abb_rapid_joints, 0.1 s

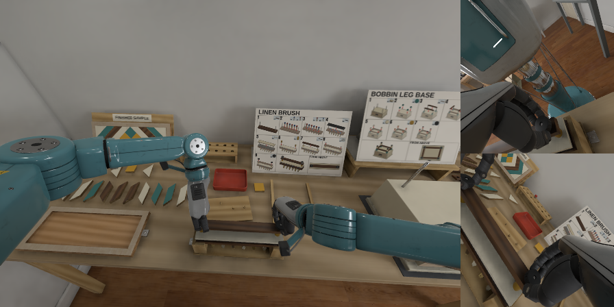R joints 58 47 -83 131 23 -77 70, 390 -128 919, 0 -1 -100, 96 27 -1, 20, tips 16 29 124, 21 65 125, 4 63 124. L joints 82 24 -99 80 116 -86 -110, 391 107 921, 0 1 -100, 95 31 1, 20, tips 14 -29 124, 21 -65 125, 4 -63 124. Torso joints 363. Base. Camera 133 4 1425, 74 4 -67, 5 -100 0
T_ROB_R: MoveAbsJ [57.6,47.0,-83.2,130.9,23.0,-77.0,70.1], vmax, fine, tool0;
T_ROB_R: g_MoveTo 20.2;
T_ROB_R: Set_thumb [15.7,28.6,123.6];
T_ROB_R: Set_index [20.9,64.5,125.4];
T_ROB_R: Set_middle [4.2,63.3,123.8];
T_ROB_L: MoveAbsJ [82.5,23.8,-98.9,80.3,116.2,-85.6,-109.6], vmax, fine, tool0;
T_ROB_L: g_MoveTo 20.4;
T_ROB_L: Set_thumb [13.9,-28.8,123.9];
T_ROB_L: Set_index [21.2,-65.0,125.2];
T_ROB_L: Set_middle [4.0,-63.5,124.4];
Set_torso [362.7];
Set_base [0.0,0.0,0.0];

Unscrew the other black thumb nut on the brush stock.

T_ROB_R: MoveAbsJ [65.4,54.2,-88.7,126.8,39.4,-52.1,40.2], vmax, fine, tool0;
T_ROB_R: g_MoveTo 5.2;
T_ROB_R: Set_thumb [16.7,45.8,118.1];
T_ROB_R: Set_index [20.3,51.3,121.4];
T_ROB_R: Set_middle [4.3,61.3,123.0];
T_ROB_L: MoveAbsJ [81.2,33.2,-97.4,89.3,116.6,-70.2,-88.6], vmax, fine, tool0;
T_ROB_L: g_MoveTo 4.5;
T_ROB_L: Set_thumb [16.9,-44.8,118.9];
T_ROB_L: Set_index [20.2,-53.0,122.2];
T_ROB_L: Set_middle [4.0,-61.5,124.0];
Set_base [-0.1,0.0,0.0];
